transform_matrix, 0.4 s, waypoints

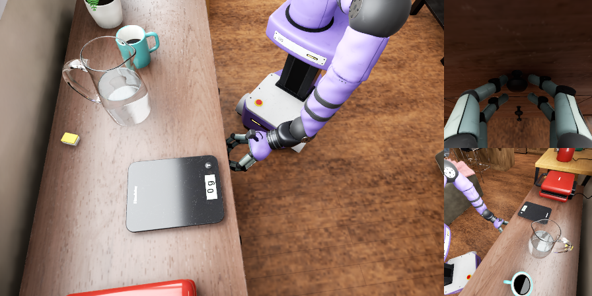R 575 60 631, 60 -59 -54, -70 -71 0, 33, tips 18 -24 147, 18 25 147, -18 25 147, -18 -25 147. Camera 887 242 1401, -38 -25 -89, -62 79 4
matrix: 0.386 -0.705 0.595 0.575 -0.383 -0.709 -0.591 0.060 0.839 0.000 -0.544 0.631; gripper: 0.033; thumb: 0.018 -0.024 0.147; index: 0.018 0.025 0.147; middle: -0.018 0.025 0.147; ring: -0.018 -0.025 0.147

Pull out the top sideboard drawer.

matrix: 0.386 -0.704 0.596 0.577 -0.384 -0.710 -0.590 0.059 0.839 -0.001 -0.544 0.630; gripper: 0.004; thumb: 0.018 -0.006 0.142; index: 0.018 0.002 0.139; middle: -0.018 0.002 0.139; ring: -0.018 -0.002 0.139
